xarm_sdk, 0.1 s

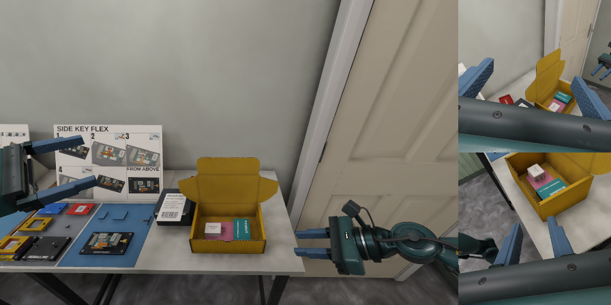R 369 -179 129, 31 78 -54, 93 -36 1, 36. L 399 280 363, 63 -78 -7, -77 -59 -25, 110. Base. Camera 118 0 569, 83 0 -56, 0 -100 0
right.set_servo_cartesian([368.8, -178.6, 129.1, 179.3, -57.3, 69.5])
right.set_gripper_position(278)
left.set_servo_cartesian([398.9, 280.3, 363.5, -105.6, -74.9, -126.1])
left.set_gripper_position(850)
base.move(0.0, 0.0, 0.0)

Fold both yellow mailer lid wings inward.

right.set_servo_cartesian([378.6, -179.6, 130.1, 179.3, -57.3, 70.5])
left.set_servo_cartesian([404.3, 277.9, 355.1, -109.6, -74.8, -123.5])
base.move(0.1, 0.0, 0.0)
